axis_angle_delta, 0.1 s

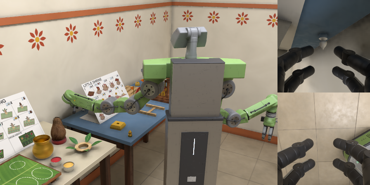R 182 -563 -24, 0 0 -100, -84 54 0, 30, tips 19 -23 147, 18 23 147, -18 23 146, -18 -23 146. L 534 698 69, 81 -13 -58, 16 99 0, 30, tips 19 23 147, 18 -23 146, -18 -23 146, -18 22 146. Base. Camera -1466 322 895, 94 -3 -34, -3 -100 0

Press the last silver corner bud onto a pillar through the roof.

right position: 0.0 0.0 0.0; rotation: 0.72 0.70 0.04 0.1; gripper: 3.0; thumb: 0.0 0.0 0.0; index: 0.0 0.1 0.0; middle: 0.0 0.0 0.0; ring: 0.0 0.0 0.0
left position: 2.4 -0.6 -1.5; rotation: -0.84 -0.54 -0.03 0.6; index: 0.0 0.0 0.0; middle: 0.0 0.0 0.0; ring: 0.0 0.0 0.0
base: 0.0 0.0 0.0
